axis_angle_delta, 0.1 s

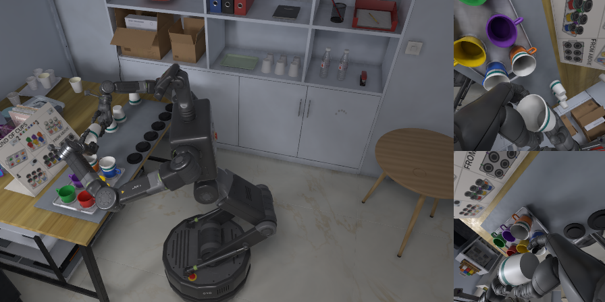R 513 -223 990, 17 98 -7, 0 -7 -100, 76, tips 15 1 125, 24 92 126, 6 92 126, -10 40 65, -22 39 59. L 523 -157 985, -19 -98 6, -1 7 100, 67, tips 15 -6 125, 24 -88 126, 7 -87 125, -10 -40 66, -22 -39 59. Base. Camera -85 1235 2094, -3 -75 -66, -100 5 -1

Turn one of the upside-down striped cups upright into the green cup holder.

right gripper: 7.9; thumb: 0.0 -0.1 0.0; index: 0.0 0.2 0.0; middle: 0.0 0.2 0.0; ring: 0.0 0.0 0.0; little: 0.0 0.0 0.0
left gripper: 4.9; thumb: 0.0 -1.1 0.0; index: 0.0 0.5 0.0; middle: -0.1 0.6 0.0; ring: 0.0 0.0 -0.3; little: 0.1 0.0 -0.3
